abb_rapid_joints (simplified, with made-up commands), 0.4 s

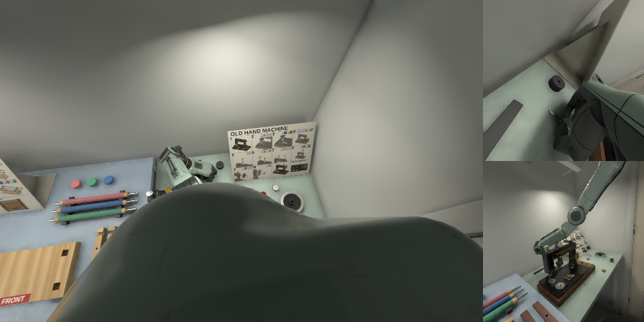R joints -13 31 34 -28 -93 124, 545 6 -1, -15 2 -99, -29 -96 3, 6, tips 22 37 128, 24 73 130, 8 53 89, -13 49 79. Torso joints 821. Base. Camera 90 -23 982, 43 -17 -89, -36 -93 0
MoveAbsJ [-13.5,30.8,33.8,-28.3,-92.7,123.7], v10, fine, tool0;
g_MoveTo 6.2;
Set_thumb [22.3,37.3,128.2];
Set_index [24.0,72.6,129.5];
Set_middle [8.3,52.6,88.6];
Set_ring [-13.4,48.7,78.9];
Set_torso [820.7];
Set_base [0.0,0.0,0.0];

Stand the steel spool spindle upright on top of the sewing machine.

MoveAbsJ [-13.5,29.1,38.8,-28.4,-95.7,122.1], v50, fine, tool0;
g_MoveTo 0.0;
Set_thumb [22.6,42.1,128.1];
Set_index [24.7,67.2,130.5];
Set_middle [8.3,52.3,89.8];
Set_ring [-13.4,48.7,80.0];
Set_base [-0.1,0.0,0.0];
